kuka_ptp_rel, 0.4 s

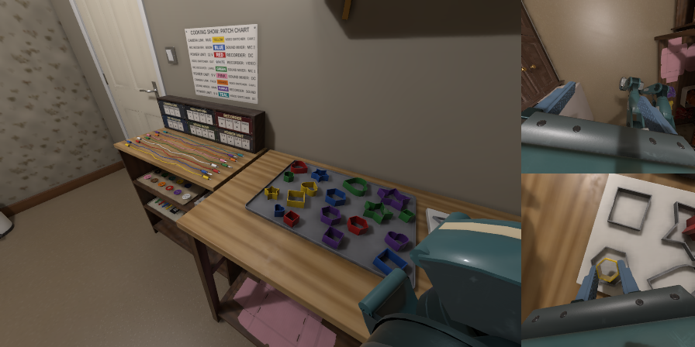R joints 96 131 -98 55 -74 101 -131, -39 -701 62, 21 33 -92, 83 -56 -1, 33. L joints 8 113 12 105 118 -103 19, 332 434 296, 0 0 -100, 0 -100 0, 110. Torso joints 328. Base. Head -32 33. Camera 105 -47 476, 71 -44 -55, -53 -85 0

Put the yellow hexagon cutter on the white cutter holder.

R: PTP_REL {A1 2.13, A2 -0.30, A3 -3.29, A4 -1.01, A5 -0.28, A6 -1.94, A7 -1.03}
R: GRIP(25.3)
